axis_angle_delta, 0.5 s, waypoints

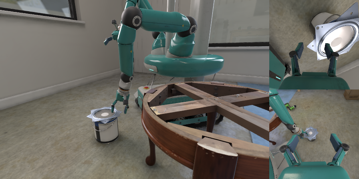R 455 -53 570, 50 70 -52, 82 -57 1, 96. L 458 164 172, 24 -15 -96, 97 1 24, 67. Camera 520 935 566, -20 -93 -32, -97 22 -3

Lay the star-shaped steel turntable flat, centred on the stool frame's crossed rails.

right position: 0.0 0.0 0.0
left position: 0.1 0.0 -0.4; rotation: -0.20 0.61 0.76 0.7; gripper: 3.5
